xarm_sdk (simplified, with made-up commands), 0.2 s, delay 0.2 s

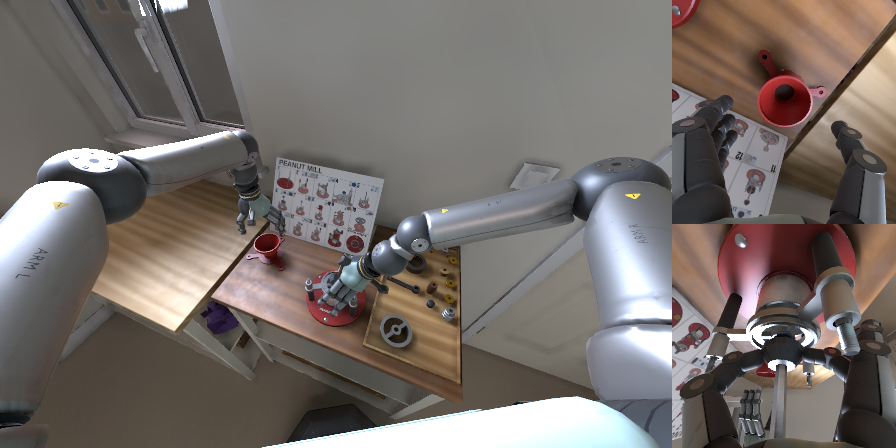R 481 -60 107, 31 44 -84, -89 46 -9, 38, tips 0 -30 130, 23 89 140, 0 26 131, -23 78 145. L 687 169 145, 1 0 -100, 4 100 0, 113, tips 0 66 145, 23 -65 147, 0 -65 147, -23 -65 147. Base. Camera 138 -11 699, 70 -9 -71, -13 -99 0
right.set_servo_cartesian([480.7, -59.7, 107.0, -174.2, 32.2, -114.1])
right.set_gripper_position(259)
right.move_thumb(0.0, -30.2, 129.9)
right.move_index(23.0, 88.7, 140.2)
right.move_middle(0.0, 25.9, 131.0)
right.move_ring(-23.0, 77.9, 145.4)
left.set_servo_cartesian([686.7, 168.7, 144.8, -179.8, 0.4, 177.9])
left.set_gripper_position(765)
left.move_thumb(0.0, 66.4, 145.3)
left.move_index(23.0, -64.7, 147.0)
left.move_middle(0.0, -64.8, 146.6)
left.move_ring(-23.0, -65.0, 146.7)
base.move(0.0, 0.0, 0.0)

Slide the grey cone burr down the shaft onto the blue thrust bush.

right.set_servo_cartesian([481.3, -59.9, 100.1, -174.1, 32.3, -114.1])
right.set_gripper_position(159)
right.move_thumb(0.0, -8.8, 117.2)
right.move_index(23.0, 90.4, 139.6)
right.move_middle(0.0, -4.7, 114.2)
right.move_ring(-23.0, 78.4, 144.6)
left.set_servo_cartesian([686.4, 168.6, 145.0, -179.9, 0.4, 177.9])
left.set_gripper_position(769)
left.move_thumb(0.0, 66.7, 145.2)
left.move_index(23.0, -64.3, 146.7)
left.move_middle(0.0, -65.6, 146.3)
left.move_ring(-23.0, -65.2, 147.1)
